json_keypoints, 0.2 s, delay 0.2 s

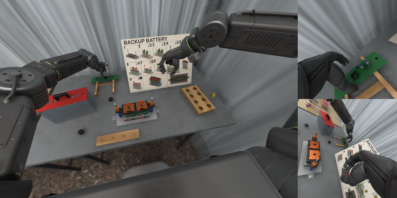R 464 -163 226, 0 1 -100, 71 71 1, 21, tips 13 23 104, 20 56 105, 5 57 105, -8 34 55, -18 33 50. L 738 180 50, -1 0 -100, -100 0 1, 64, tips 12 -1 104, 20 -78 106, 5 -78 105, -9 -34 56, -18 -33 50. Base. Camera 127 -15 508, 59 -12 -80, -19 -98 0
{"right": {"points": [463.8, -164.2, 346.1, 449.3, -177.9, 225.9, 478.4, -148.8, 226.2], "thumb": [12.5, 22.7, 103.8], "index": [20.2, 56.3, 104.9], "middle": [4.8, 56.6, 105.0], "ring": [-8.0, 34.2, 55.4], "little": [-17.6, 32.6, 49.8]}, "left": {"points": [738.9, 180.2, 170.5, 696.2, 179.7, 50.7, 780.1, 179.9, 50.2], "thumb": [12.4, -1.1, 104.3], "index": [20.1, -77.6, 105.6], "middle": [5.1, -77.7, 105.3], "ring": [-8.5, -33.8, 55.9], "little": [-18.2, -32.6, 50.4]}, "base": [0.0, 0.0, 0.000]}

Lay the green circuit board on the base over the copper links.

{"right": {"points": [464.2, -164.4, 345.8, 449.8, -178.0, 225.7, 478.6, -149.1, 225.9], "thumb": [12.7, 22.5, 103.8], "index": [20.2, 55.6, 104.9], "middle": [4.8, 56.1, 105.0], "ring": [-8.0, 34.3, 54.7], "little": [-18.3, 33.5, 49.5]}, "left": {"points": [737.8, 179.9, 165.1, 695.6, 179.5, 45.2, 779.3, 179.7, 45.0], "thumb": [12.6, -1.4, 104.2], "index": [20.1, -77.2, 105.6], "middle": [5.1, -78.1, 105.4], "ring": [-8.6, -33.8, 56.0], "little": [-18.0, -32.6, 50.5]}}
